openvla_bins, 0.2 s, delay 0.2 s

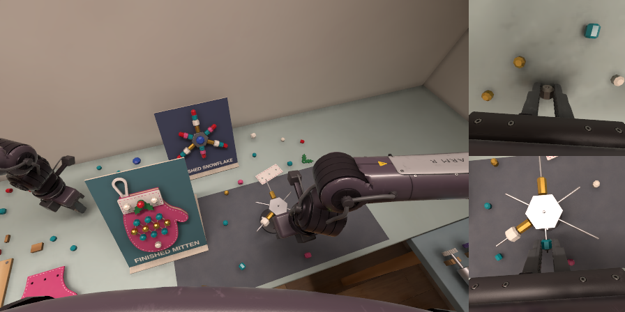R 135 177 595, -7 36 93, 95 -24 17, 15. L -496 164 730, 0 58 81, 95 25 -18, 20. Base. Head 2 54. Camera 1505, 0 -58 -81

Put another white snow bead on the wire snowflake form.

127 125 130 128 127 129 58 128 128 128 128 128 128 0 128 128 128 128 128
